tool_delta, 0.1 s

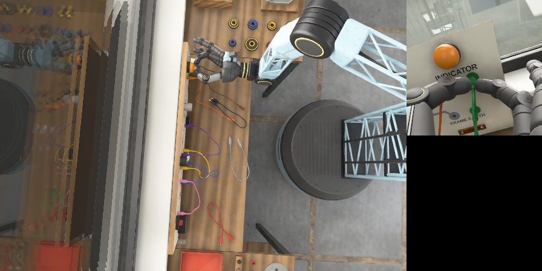R -24 1294 392, -99 -1 12, 11 35 93, 4, tips 0 -16 159, 30 94 177, 0 11 161, -30 94 176. Base. Camera 1467, 1 100 9, 100 -1 0

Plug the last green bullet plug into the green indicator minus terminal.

R500501511500500500496t500520486i500500499m500470477r500500500
